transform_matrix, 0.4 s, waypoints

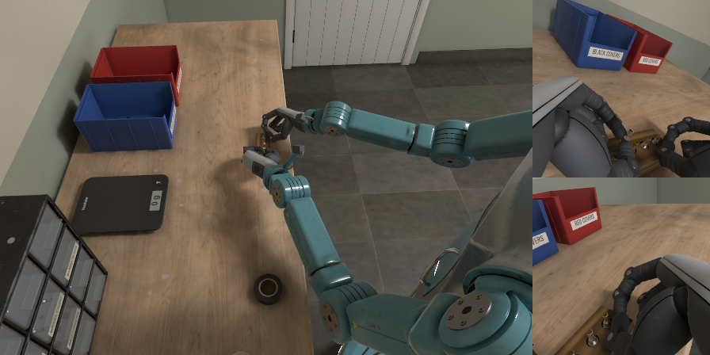R 689 -71 21, 40 63 -67, 85 -53 0, 0, tips 18 40 103, 23 50 105, 6 45 63. L 644 -17 42, 44 -77 -46, -87 -50 0, 0, tips 18 -35 106, 19 -55 108, 6 -44 69. Camera 155 494 809, 43 -45 -78, -74 -68 -1
right matrix: 0.350 0.849 0.396 0.689 0.568 -0.529 0.630 -0.071 0.745 0.004 -0.667 0.021; gripper: 0.000; thumb: 0.018 0.040 0.103; index: 0.023 0.050 0.105; middle: 0.006 0.045 0.063
left matrix: 0.231 -0.869 0.438 0.644 -0.399 -0.495 -0.772 -0.017 0.888 0.003 -0.461 0.042; gripper: 0.000; thumb: 0.018 -0.035 0.106; index: 0.019 -0.055 0.108; middle: 0.006 -0.044 0.069

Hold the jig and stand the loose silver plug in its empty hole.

right matrix: 0.352 0.849 0.395 0.689 0.569 -0.529 0.629 -0.071 0.743 0.004 -0.669 0.018; thumb: 0.017 0.043 0.101; index: 0.022 0.049 0.104; middle: 0.006 0.045 0.064
left matrix: 0.220 -0.869 0.443 0.646 -0.366 -0.494 -0.788 -0.016 0.904 0.011 -0.427 0.034; thumb: 0.018 -0.037 0.105; index: 0.020 -0.052 0.107; middle: 0.006 -0.044 0.068
